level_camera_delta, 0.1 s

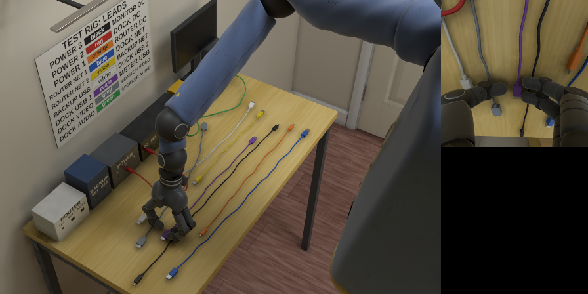R -149 1365 1069, -10 98 -17, 84 -1 -55, 25, tips 0 -25 159, 15 23 159, -15 23 160. Base. Camera 1370, 0 69 72, 100 0 0

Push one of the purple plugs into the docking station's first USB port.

R500499498500500501501t500500500i500501502m500500500 B500500500
